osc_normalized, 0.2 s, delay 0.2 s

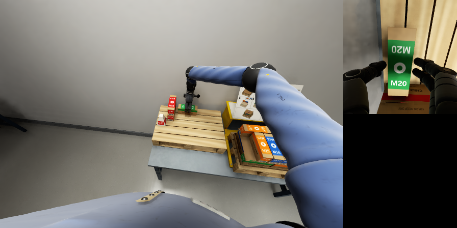R 918 18 177, 0 0 -100, -100 -5 0, 69, tips 0 -47 177, 15 45 178, -15 45 178. Base. Camera 135 12 995, 63 13 -77, 20 -98 0

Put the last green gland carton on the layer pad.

[0.000, 0.000, 0.000, 0.000, 0.000, 0.000, 0.28, 0.000, 0.020, 0.000, 0.000, -0.018, 0.000, 0.000, -0.018, 0.000, 0.000, 0.000, 0.000]
